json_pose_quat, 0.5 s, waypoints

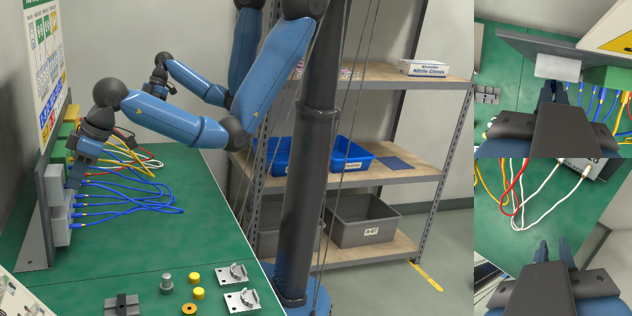R 423 -334 147, 34 30 -89, 67 -74 0, 24. L 633 281 186, 41 0 -91, -1 -100 -1, 12. Base. Camera 526 1147 613, -29 -87 -39, -96 28 7
{"right": {"position": [0.423, -0.334, 0.147], "rotation": [0.082, -0.908, -0.349, -0.217], "gripper": 0.024}, "left": {"position": [0.633, 0.281, 0.186], "rotation": [0.002, -0.977, 0.005, -0.211], "gripper": 0.012}, "base": [0.000, 0.000, 0.000]}

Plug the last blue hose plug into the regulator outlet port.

{"right": {"position": [0.422, -0.334, 0.148], "rotation": [0.082, -0.908, -0.349, -0.218]}, "left": {"position": [0.631, 0.281, 0.188], "rotation": [0.002, -0.978, 0.005, -0.210], "gripper": 0.024}, "base": [-0.001, 0.000, 0.001]}
